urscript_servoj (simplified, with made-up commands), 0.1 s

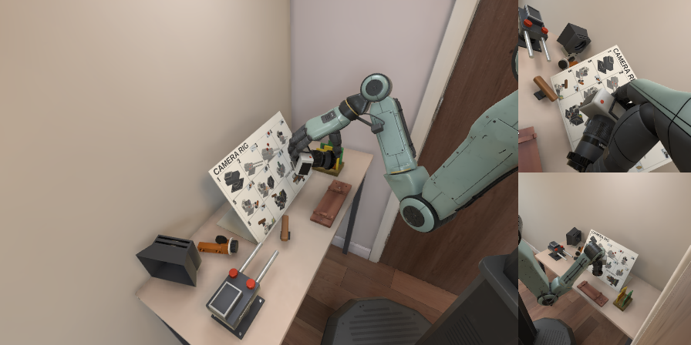R joints -23 7 136 38 -110 -48, 397 272 223, 19 11 -98, -2 99 10, 115, tips 19 -17 146, 28 130 146, 6 129 146, -16 129 144. Torso joints 673. Base. Camera -256 440 704, 78 3 -63, -4 -99 -10
servoj([-0.4019, 0.1182, 2.3800, 0.6576, -1.9152, -0.8294])
rq_move(0)
set_thumb([0.019, -0.017, 0.146])
set_index([0.028, 0.130, 0.146])
set_middle([0.006, 0.129, 0.146])
set_ring([-0.016, 0.129, 0.144])
set_torso([0.673])
set_base([0.000, 0.000, 0.0000])

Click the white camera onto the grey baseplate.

servoj([-0.5264, 0.0779, 2.4367, 0.6326, -1.9201, -0.8090])
rq_move(6)
set_thumb([0.015, 0.013, 0.149])
set_index([0.027, 0.108, 0.151])
set_middle([0.006, 0.118, 0.148])
set_ring([-0.015, 0.119, 0.146])
set_base([0.000, 0.000, 0.0003])
